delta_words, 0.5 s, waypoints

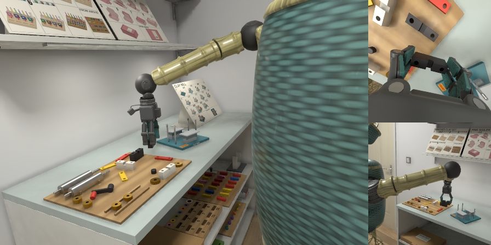R -162 310 1003, -1 100 0, 9 0 100, 75. Base. Camera 395, -2 24 97, 100 7 0

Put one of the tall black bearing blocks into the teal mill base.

R right 52 up 53 away 93 ccw 34 close 10 B500500500
